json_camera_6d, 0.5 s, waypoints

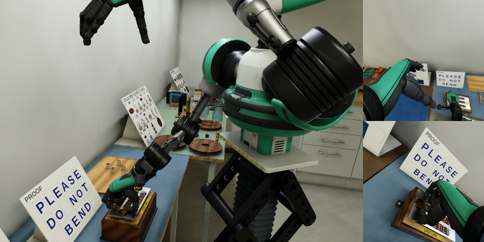R -185 276 824, -6 95 31, -98 -11 15, 17, tips 13 23 107, 17 67 107, 6 44 74, -10 40 66, -21 39 60. L -132 -173 557, -17 78 60, 94 -5 34, 96, tips 15 12 123, 21 -106 124, 4 -106 125, -13 -107 122, -28 -104 102. Base. Camera 611, 6 -95 -31
{"right": {"position": [-0.185, 0.276, 0.824], "rotation": [-0.173, 0.294, -0.940, -0.983, -0.111, 0.146], "gripper": 0.017, "thumb": [0.013, 0.023, 0.107], "index": [0.017, 0.067, 0.107], "middle": [0.006, 0.044, 0.074], "ring": [-0.010, 0.040, 0.066], "little": [-0.021, 0.039, 0.060]}, "left": {"position": [-0.132, -0.173, 0.557], "rotation": [-0.293, -0.621, 0.727, 0.940, -0.049, 0.337], "gripper": 0.096, "thumb": [0.015, 0.012, 0.123], "index": [0.021, -0.106, 0.124], "middle": [0.004, -0.106, 0.125], "ring": [-0.013, -0.107, 0.122], "little": [-0.028, -0.104, 0.102]}, "base": [0.000, 0.000, 0.000]}

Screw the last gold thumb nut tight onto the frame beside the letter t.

{"right": {"position": [-0.188, 0.283, 0.806], "rotation": [-0.155, 0.293, -0.944, -0.986, -0.110, 0.127], "gripper": 0.015, "thumb": [0.019, 0.027, 0.105], "index": [0.017, 0.068, 0.108], "middle": [0.006, 0.044, 0.074], "ring": [-0.010, 0.040, 0.066], "little": [-0.021, 0.039, 0.060]}, "left": {"position": [-0.135, -0.172, 0.556], "rotation": [-0.294, -0.621, 0.726, 0.940, -0.052, 0.337], "gripper": 0.096, "thumb": [0.015, 0.012, 0.123], "index": [0.021, -0.106, 0.124], "middle": [0.004, -0.106, 0.125], "ring": [-0.013, -0.107, 0.122], "little": [-0.028, -0.104, 0.102]}, "base": [0.000, 0.000, -0.001]}
